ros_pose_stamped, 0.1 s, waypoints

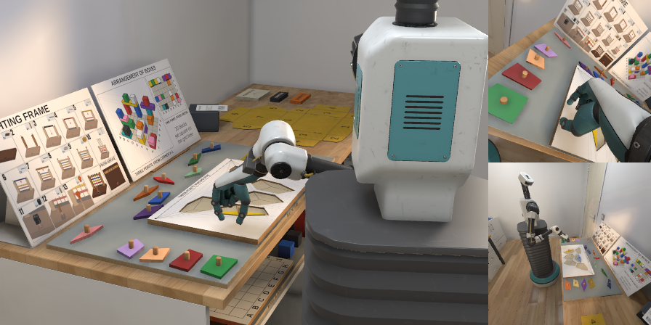R 309 -313 938, 1 -1 -100, 93 -36 1, 17, tips 15 24 124, 15 69 125, 6 43 74, -10 40 66, -21 39 60. Base. Camera 175 1031 1567, 7 -94 -34, -100 -8 0
pose: {position: {x: 0.3090, y: -0.3126, z: 0.9384}, orientation: {x: 0.826, y: 0.564, z: 0.002, w: 0.005}}
gripper: {position: 0.0168}
thumb: {thumb_x: 0.0148, thumb_y: 0.0244, thumb_z: 0.1240}
index: {index_x: 0.0153, index_y: 0.0691, index_z: 0.1252}
middle: {middle_x: 0.0063, middle_y: 0.0433, middle_z: 0.0741}
ring: {ring_x: -0.0103, ring_y: 0.0404, ring_z: 0.0660}
little: {little_x: -0.0212, little_y: 0.0392, little_z: 0.0596}
base: {forward: 0.0000, left: 0.0000, turn_left: 0.000}

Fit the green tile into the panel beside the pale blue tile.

pose: {position: {x: 0.3220, y: -0.2213, z: 0.9384}, orientation: {x: 0.504, y: 0.864, z: 0.000, w: 0.001}}
gripper: {position: 0.0178}
thumb: {thumb_x: 0.0146, thumb_y: 0.0243, thumb_z: 0.1240}
index: {index_x: 0.0159, index_y: 0.0691, index_z: 0.1252}
middle: {middle_x: 0.0061, middle_y: 0.0437, middle_z: 0.0738}
ring: {ring_x: -0.0104, ring_y: 0.0400, ring_z: 0.0661}
little: {little_x: -0.0209, little_y: 0.0393, little_z: 0.0596}
base: {forward: 0.0006, left: 0.0006, turn_left: 0.001}
